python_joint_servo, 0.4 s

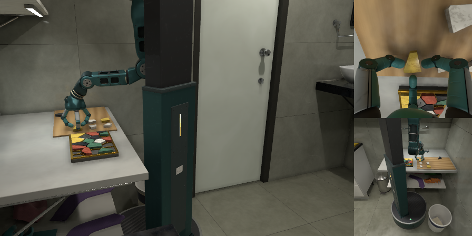R joints -48 -12 99 -13 -49 -159, 287 200 21, 0 0 -100, -85 -53 0, 39, tips 0 -28 137, 24 14 136, -24 14 137. Torso joints 810. Base. Camera -887 925 470, 59 -75 -29, -78 -62 1
arm.servo_j([-0.834, -0.216, 1.726, -0.235, -0.847, -2.769])
arm.gripper.move(0.039)
arm.move_thumb(0.000, -0.028, 0.137)
arm.move_index(0.024, 0.014, 0.136)
arm.move_middle(-0.024, 0.014, 0.137)
torso.move(0.810)
base.move(0.000, 0.000, 0.000)

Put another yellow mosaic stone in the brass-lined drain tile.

arm.servo_j([-0.834, -0.214, 1.701, -0.240, -0.824, -2.762])
arm.gripper.move(0.027)
arm.move_thumb(0.000, -0.023, 0.137)
arm.move_index(0.019, 0.011, 0.136)
arm.move_middle(-0.017, 0.010, 0.137)
